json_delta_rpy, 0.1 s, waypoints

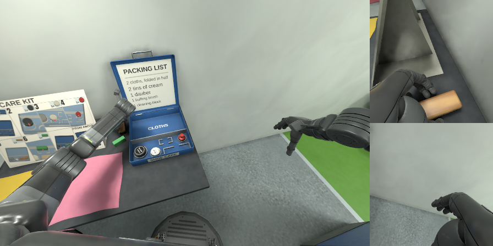R 411 -341 194, 0 0 -100, 100 0 0, 96, tips 15 -12 123, 21 106 124, 4 106 125, -13 107 122, -28 104 102. L 578 426 34, 52 7 -85, 41 -90 17, 45, tips 15 -17 124, 24 -77 126, 7 -77 125, -10 -41 66, -21 -39 60. Base. Head 5 48. Camera 76 6 631, 66 6 -75, 9 -100 0

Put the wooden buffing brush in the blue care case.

{"right": {"position": {"x": -0.3, "y": -0.3, "z": 0.3}, "rotation": {"roll": -0.2, "pitch": 0.0, "yaw": 0.0}}, "left": {"position": {"x": 1.9, "y": 0.0, "z": -3.1}, "rotation": {"roll": 0.0, "pitch": -0.1, "yaw": 0.2}, "thumb": {"thumb_x": 0.1, "thumb_y": 0.1, "thumb_z": 0.0}, "index": {"index_x": 0.0, "index_y": -0.1, "index_z": 0.0}, "middle": {"middle_x": 0.0, "middle_y": -0.1, "middle_z": 0.0}, "ring": {"ring_x": -0.1, "ring_y": -0.1, "ring_z": -0.5}, "little": {"little_x": 0.7, "little_y": -0.1, "little_z": -0.5}}, "base": {"forward": -0.4, "left": -0.4, "turn_left": 0.0}, "head": {"pan": 0.5, "tilt": -0.3}}
